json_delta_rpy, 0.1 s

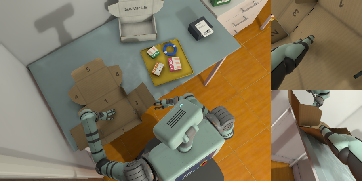R 343 -102 791, 27 34 -90, 55 71 44, 24, tips 47 87 62, 22 118 85, 3 128 86. L 462 241 788, 0 19 -98, -8 98 19, 25, tips 46 -87 63, 23 -120 81, 4 -129 85. Base. Camera 46 227 2256, 30 -17 -94, -55 -84 -2

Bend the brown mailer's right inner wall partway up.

{"right": {"position": {"x": 5.3, "y": 7.6, "z": 8.1}, "rotation": {"roll": 0.1, "pitch": -0.2, "yaw": 2.4}, "grip": 0.30}, "left": {"position": {"x": 0.4, "y": -0.2, "z": -0.1}, "grip": 0.13}}
